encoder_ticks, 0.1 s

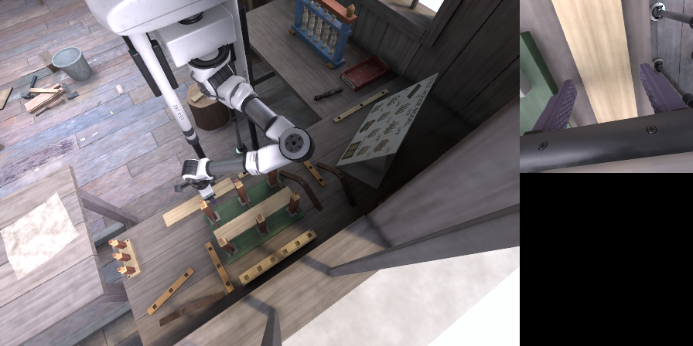R joints -18 90 117 140 111 73 -35, 422 -214 28, -1 0 -100, -100 0 1, 74. Torso joints 666. Base. Camera 867 -170 956, -40 18 -90, 52 85 -6
1840,3066,3381,3639,3314,2882,1649,74,666,0,0,2048

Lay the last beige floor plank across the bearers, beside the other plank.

1843,3056,3398,3631,3334,2876,1647,74,666,0,0,2048
